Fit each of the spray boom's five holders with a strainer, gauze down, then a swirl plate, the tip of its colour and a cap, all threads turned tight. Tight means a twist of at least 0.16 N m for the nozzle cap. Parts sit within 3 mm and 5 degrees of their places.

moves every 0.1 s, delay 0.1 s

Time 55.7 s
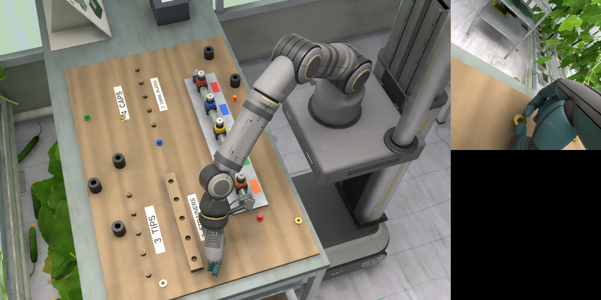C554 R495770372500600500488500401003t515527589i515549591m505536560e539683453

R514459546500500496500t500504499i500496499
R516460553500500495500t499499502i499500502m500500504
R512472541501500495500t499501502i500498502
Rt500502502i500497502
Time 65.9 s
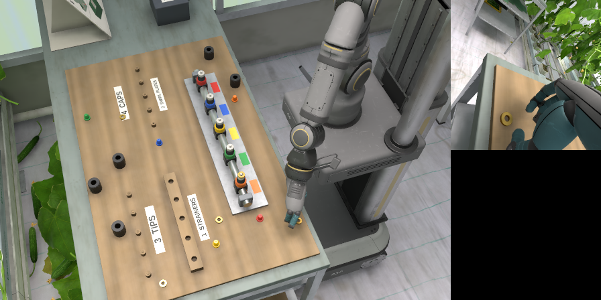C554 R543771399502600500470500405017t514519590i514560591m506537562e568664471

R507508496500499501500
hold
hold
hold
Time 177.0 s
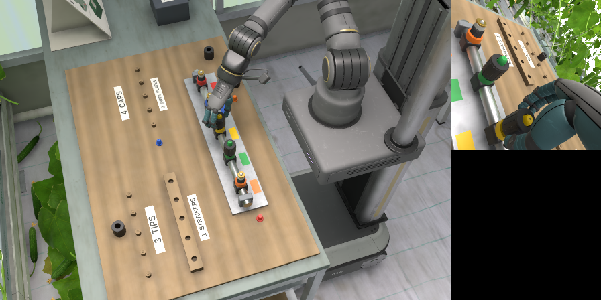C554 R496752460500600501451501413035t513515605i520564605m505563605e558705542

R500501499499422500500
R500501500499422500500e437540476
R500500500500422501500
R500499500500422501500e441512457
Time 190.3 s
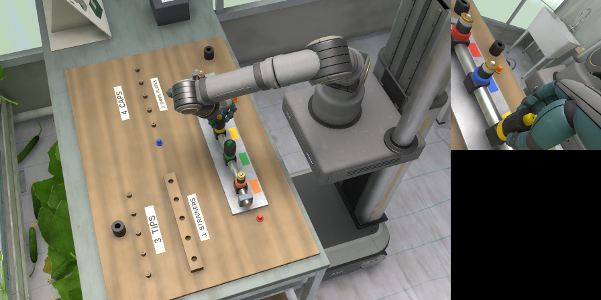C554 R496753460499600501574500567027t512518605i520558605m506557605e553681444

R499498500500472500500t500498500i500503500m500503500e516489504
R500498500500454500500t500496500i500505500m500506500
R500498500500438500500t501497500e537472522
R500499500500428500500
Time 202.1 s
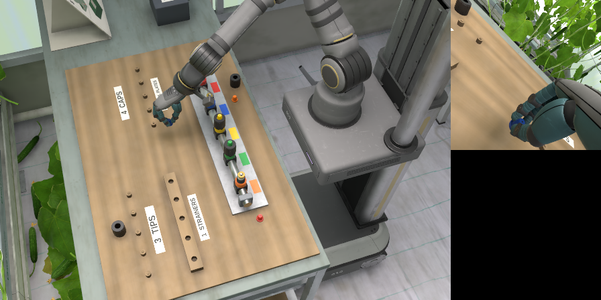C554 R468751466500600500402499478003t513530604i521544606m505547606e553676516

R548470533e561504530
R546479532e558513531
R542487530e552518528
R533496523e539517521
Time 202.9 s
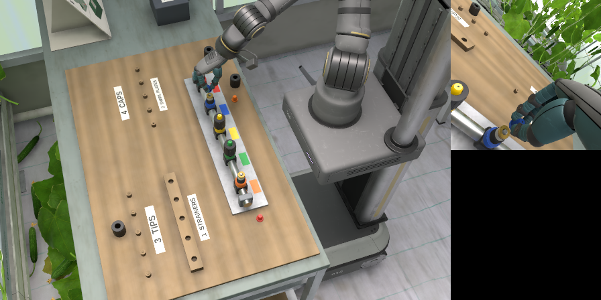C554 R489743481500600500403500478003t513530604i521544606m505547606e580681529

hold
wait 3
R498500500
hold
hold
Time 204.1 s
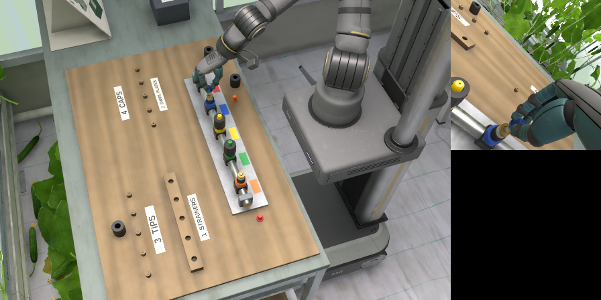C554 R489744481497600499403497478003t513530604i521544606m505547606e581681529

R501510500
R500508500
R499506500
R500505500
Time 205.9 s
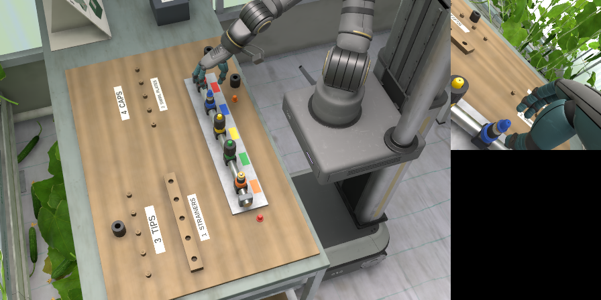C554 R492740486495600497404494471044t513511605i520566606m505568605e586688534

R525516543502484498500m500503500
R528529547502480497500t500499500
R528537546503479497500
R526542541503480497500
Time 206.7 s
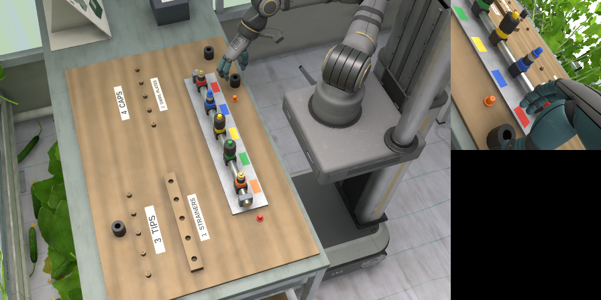C554 R506760509500600500420500440048t513509605i520569605m505570605e602717542

hold
hold
hold
R498504500500499499500t500503500i500497500m500497500
R497508500t500505500i500495500m500495500
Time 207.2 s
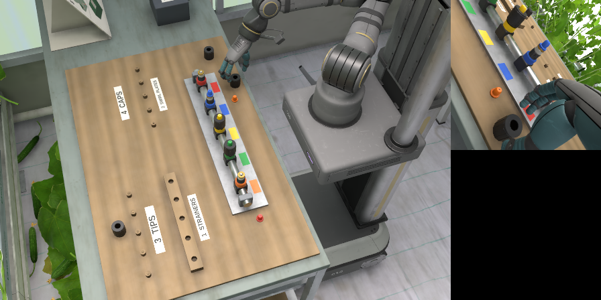C554 R507762510500600500421500439047t513509605i520569605m505569605e603718543

R497511500t500505500i500495500m500495500
R498511499499499500500t500504500i500495500m500495500
R499509499t500504500i500495500m500495500
R499507499t500504500i500495500m500495500
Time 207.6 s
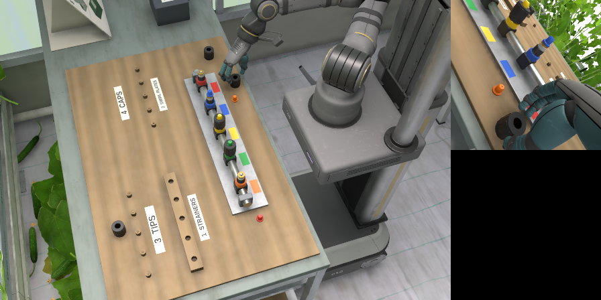C554 R506765510500600500422500438035t513515605i520562605m505563606e602719543

Rt500504500i500495500m500494500
Rt500505500i500495500m500494500
Rt500505500i500495500m500494500
R499499500t500505500i500495500m500494500
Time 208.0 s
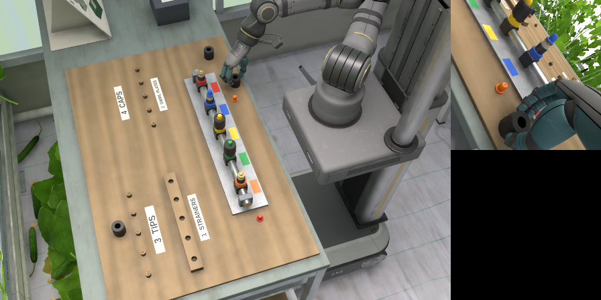C554 R506766510500600499422500438025t513519605i520557605m505556606e602720543

R499495500501499500500t500503499i500499500m500499499
R498488498501496500500t500507498i499499499m500498498
R495478493500484500500t500512497i499497499m500496498
R491470487500470500500t501512497i499495499m500494498
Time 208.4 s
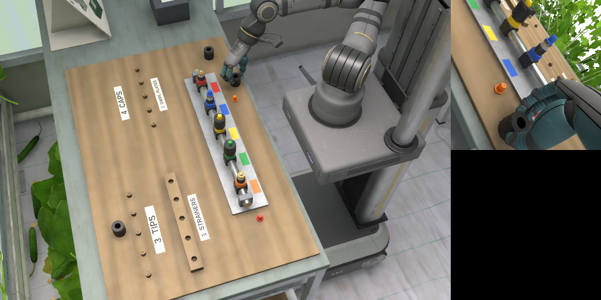C554 R506764510500600500423500436024t513520604i520557605m505556605e600719544

R488465482500455500500e446509517
R486464478500446500500e432508516
R485467477499440499500
R484470476499438499500i499494498
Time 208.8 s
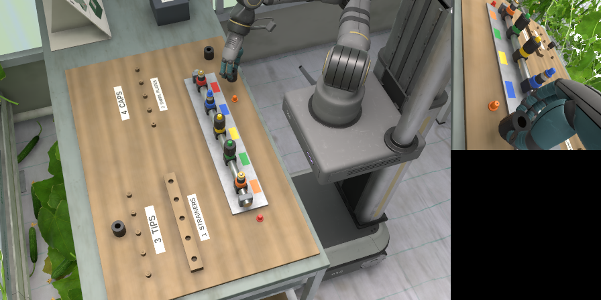C554 R503753504500600500464500407023t513521604i520557606m505556605e580721549

R484473475500437500500
R484474473500437500500
R483476471500437500500e424472472
R482478469500438500500e432457461
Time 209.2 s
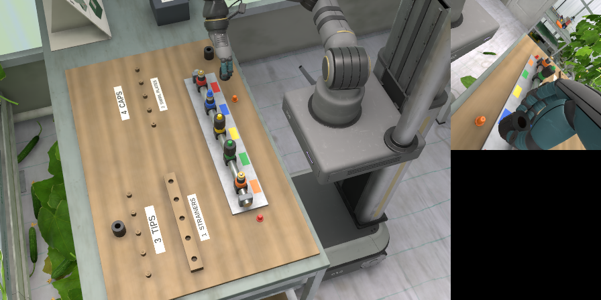C554 R498744496500600500535500406023t513520604i520556605m505556605e553717544

R480483467500443500500e442452454
R480487466500449500500e451457450
R483495471500462500500e464469458
R488500479500475500500e477480469
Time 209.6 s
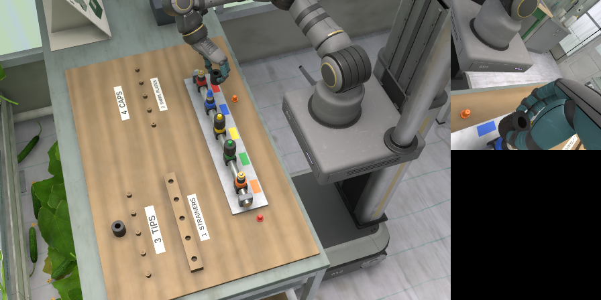C554 R492738485501600500584499447023t513520604i520556605m505556605e535703528

R493503489500487501500e489489483
hold
hold
hold
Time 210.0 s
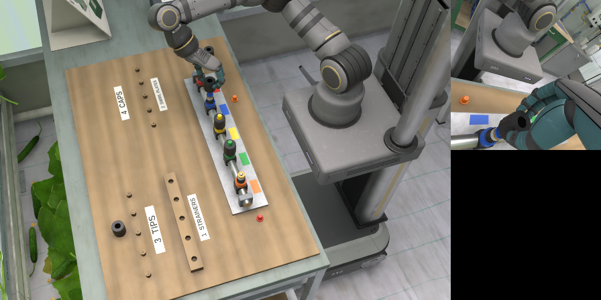C554 R489739481500600500592500461023t513520604i520556605m505556605e533700524

hold
R500502499500501500500
R500506499e502497500
R500511499499501500500e502495499
R500514499e502496499
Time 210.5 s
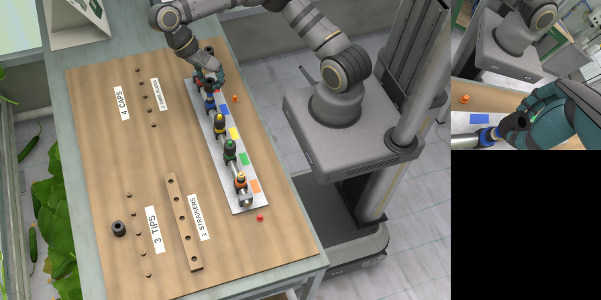C554 R489740481500600500592500461023t513520604i520556605m505556605e533699524

R500516500
R500517500
R500515500
R500512500
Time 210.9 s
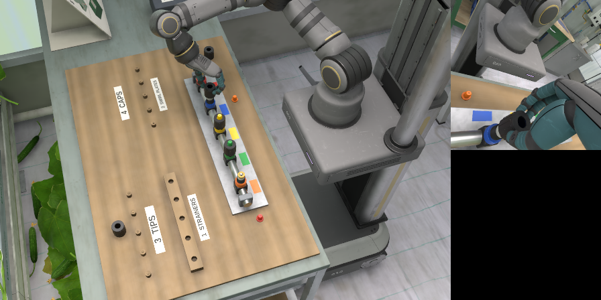C554 R489745481500600499592500460023t513520604i520556605m505556605e533700524

R500509500
R500506500
R500504500
hold
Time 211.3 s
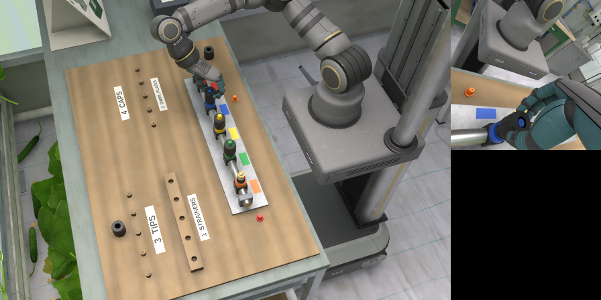C554 R489749481500600499592500460023t513520604i520556605m505556605e533701525

hold
hold
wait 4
R500499499
hold
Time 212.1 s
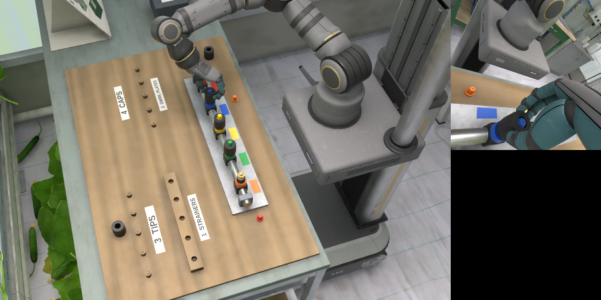C554 R489749481500600499592500460023t513520604i520556605m505556605e533701525

hold
Rt500514497i499494498m500493497e501492496
R500500500i499493498m500492497e503480489
Rt500515496e506469482
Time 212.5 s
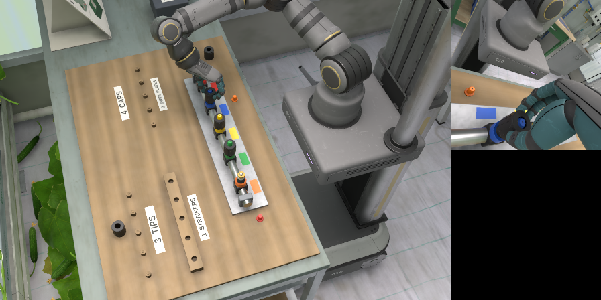C554 R489749481500600499592500461023t513520604i520556605m505555605e533698524

Re506464475
Re506465472
Re505468469
R500499500500500500500e504473468
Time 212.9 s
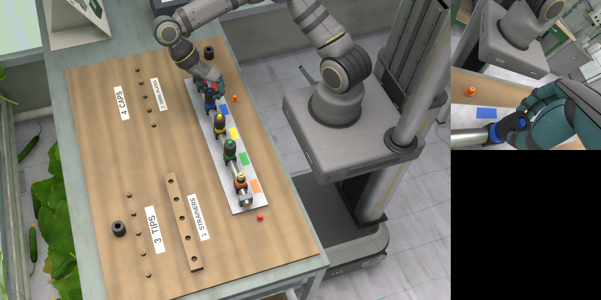C554 R489749481500600499592499460022t513520604i520556605m505555605e536687515

Re504476468
Re503480468
Re502483469
R500500500500503500500
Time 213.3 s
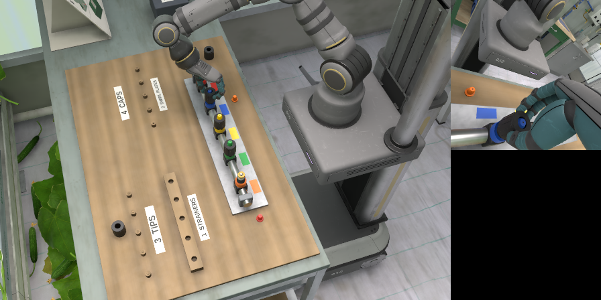C554 R489749481501600499592499460022t513520604i520556605m505555605e537680504

R500502500500508500500
R500502500500521500500
R500502500500535500500
R500500499500551500500
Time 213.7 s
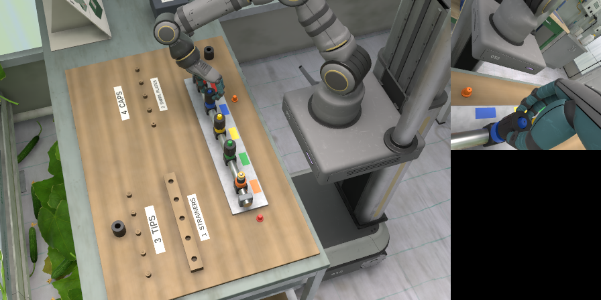C554 R489749481500600499583500444022t512520604i520555605m505555605e539677503

R500500499500564499500
R500500499500571499500
R500500499500575499500t503516496i499495499m499494498
R500500499500575500500
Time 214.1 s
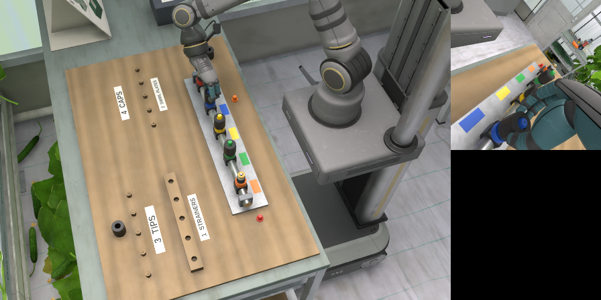C554 R489749481500600500521500402022t511519604i520555605m505555605e551670501

R500500500500575500500
R500500500500575500500
R500500500500575500500
R500500500500575500500
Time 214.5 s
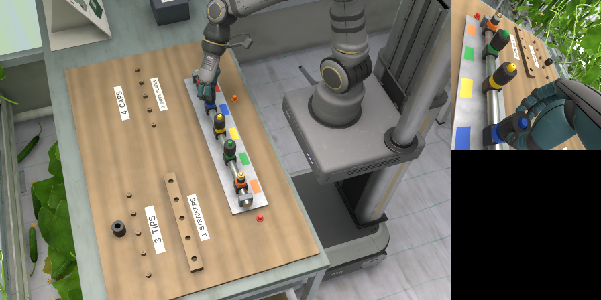C554 R489749481500600500438500421022t512520604i520555605m504555605e568663486

R501501500500575500500
R501500500500574500500e537509439
R500499499500571500500
R500498499500570500500t504514497i499493498m501492497e514542398
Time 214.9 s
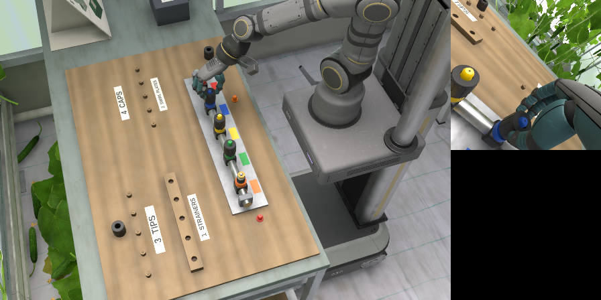C554 R489749481500600499400500505022t512521604i520556605m504556606e581665466

R500499498500570500500
R500501499501572499500
R500502499501573498500
R500503500501575498500m499490496e461582442
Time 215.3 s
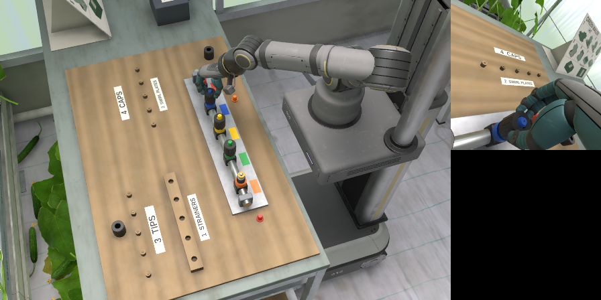C554 R489749481499600499435501576022t512522604i520557605m505557606e579689431

R501502500501576498500e453553472
R501502500501576499500e447527494
R501501499501576499500e442507509
R501501499500576499500e438503517
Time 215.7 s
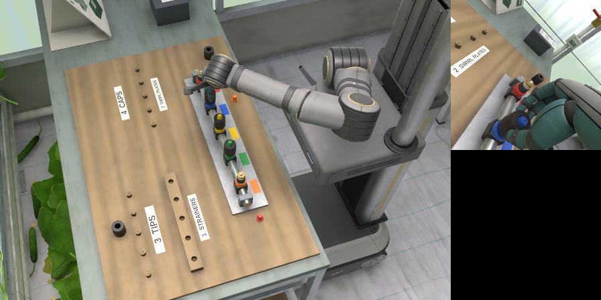C554 R489750481499600499506501600022t514521605i520557605m504556605e563703424

R500501499500576498500e437494527
R500501499500570498500e443491532
R500500499500560498500e454487534
R501500500500543499500e470489527
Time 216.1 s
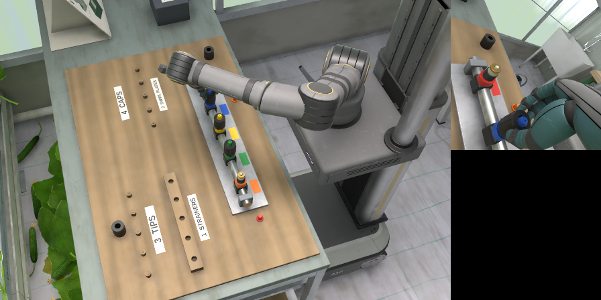C554 R489750481499600500577500564022t515521605i520556605m504555605e544701433

R501500500499525499500t500514496m501493498
hold
hold
R500500499
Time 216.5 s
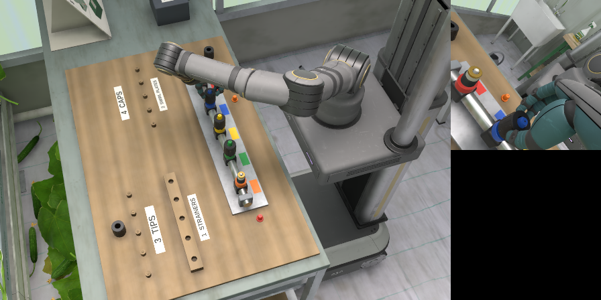C554 R489750481500600500589500545022t514520605i520556605m505555605e540699437

hold
Rt500512497i499495499m500495498
R500500499500499499500t500504499i500498499m500498499
R500500499500498499500t500499500i500501500m500501500
R500500499500496499500t500499500i500501500m500501500
R500500500500493500500t500498500i500502500m500502500
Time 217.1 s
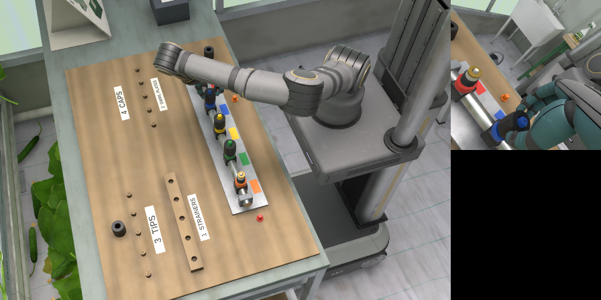C554 R489750481500600500588500547025t514519605i521557605m506556605e540699437

R500501500500484500500t500498500i500502500m500502500
R500501500500472500500t500495500i500505500m500507500
R500501500500454500500t499497500i499505500m500506500
R500501500500438500500m500504500
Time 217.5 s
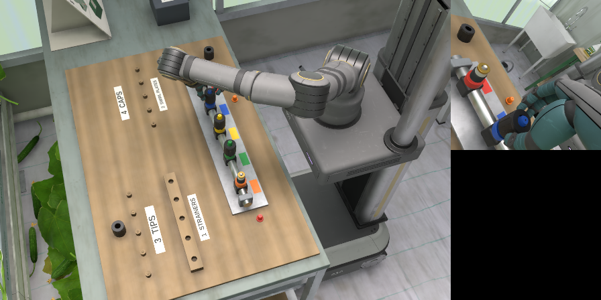C554 R489750481500600500572500569034t514515605i521562605m506562605e546697434

R499502500500428500500t499500500
R499502501500424500500e565464502
R499502501500423500500
R499502501500423500500
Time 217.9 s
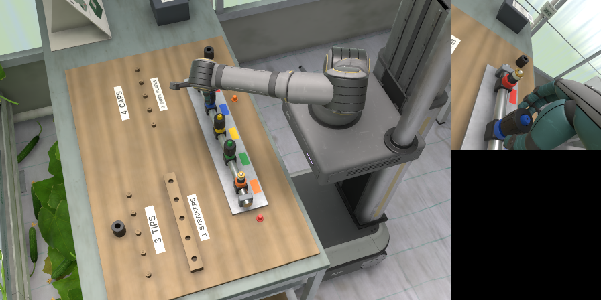C554 R489751481500600499486501599035t513515605i520563605m506563605e566687433

R499503500501423500500
R499503500501424501500
R500503499500430501500
R500503500500438501500e514464579
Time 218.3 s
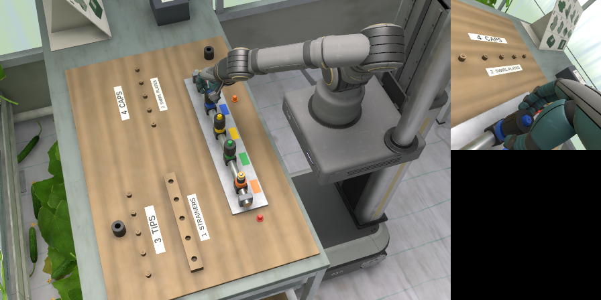C554 R489751481500600499421500562035t513515605i520563605m506563605e581670453

R500503500500445500500e505475572
R499502500501451500500
R499502501501455500500e496491552
R499502502501457500500
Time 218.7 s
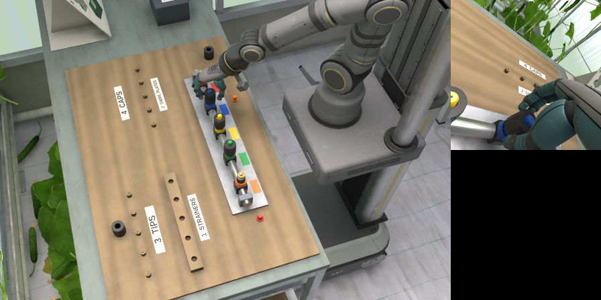C554 R489752480501600499400501506035t513515605i520563605m506563605e581663475

R499501502500455500500
R499499501500448501500
R498499500500440501500
R498499500500433502500
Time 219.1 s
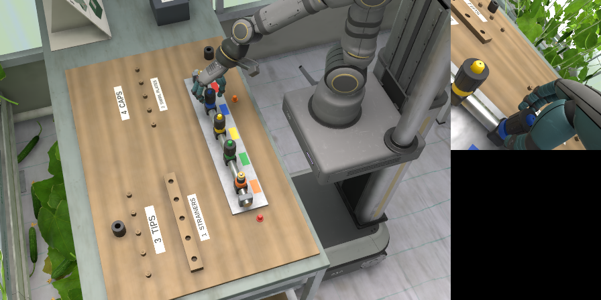C554 R489752480501600500417501444035t513515605i520563605m506563605e575663484

R498499501500427502500
R499499501499424501500
R500500501499423500500
R501500501500423500500
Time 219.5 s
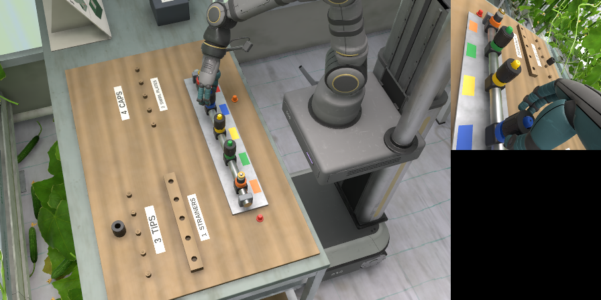C554 R489752481500600500479500402035t513515605i520563605m506563605e556666488

R501500500500423500500
R501500500500423500500
R500500500500425499500
R500500500500435499500
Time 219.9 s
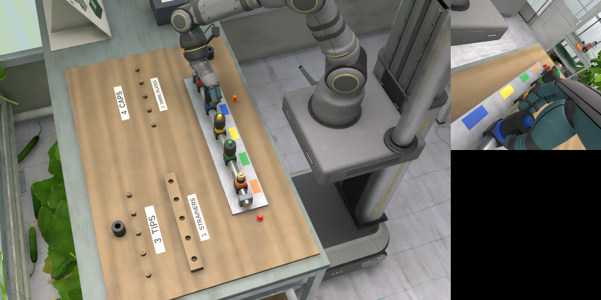C554 R489752481500600500563500422035t513515605i520563605m506563605e541673488

R500499500500447500500
R500499500500467500500
hold
hold
